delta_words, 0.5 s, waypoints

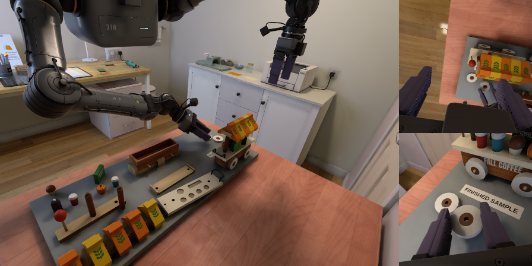R 69 420 706, 83 55 -3, -4 1 -100, 41. L 287 155 673, 0 100 0, -67 0 -74, 94. Base. Camera 486, 5 51 86, 100 -9 0

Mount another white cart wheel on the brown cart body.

R left 54 up 29 near 76 tipaway 12 cw 10 tipleft 28 close 10 L right 0 B500500500
